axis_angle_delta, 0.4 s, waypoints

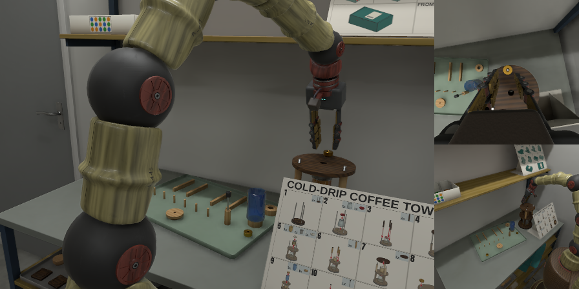R 620 -360 1139, 35 -14 -92, -38 -93 0, 39. Base. Camera -361 -225 1397, 94 17 -28, 19 -98 2

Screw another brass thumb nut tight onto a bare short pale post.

position: -2.0 7.9 1.2; rotation: 0.09 0.30 0.95 12.2
base: 0.0 0.0 0.0
